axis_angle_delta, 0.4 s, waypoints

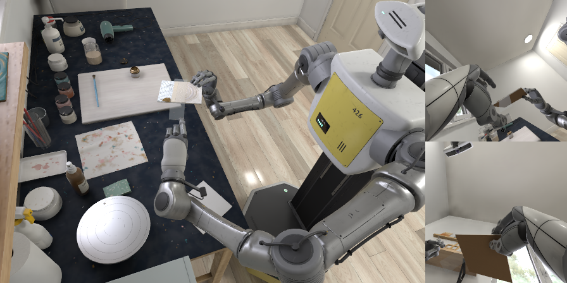R 456 -378 249, 79 50 37, -36 -11 92, 0, tips 17 40 134, 25 58 136, 5 54 136, -11 51 131. L 584 -149 264, -30 -88 -37, 9 36 -93, 49, tips 11 -6 134, 17 -96 135, 7 -47 80, -11 -43 72. Camera 744 410 927, -28 -58 -76, -94 34 9

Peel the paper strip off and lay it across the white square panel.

right position: 0.2 1.8 1.4; rotation: 0.01 -0.02 1.00 5.2; thumb: -0.5 2.0 -0.7; index: -0.3 -1.4 -0.6; middle: 0.0 -0.8 -0.5; ring: 0.0 -0.5 -0.2
left position: 0.0 0.0 0.0; thumb: 0.0 0.0 0.0; index: 0.0 0.0 0.0; middle: 0.0 0.0 0.0; ring: 0.0 0.0 0.0
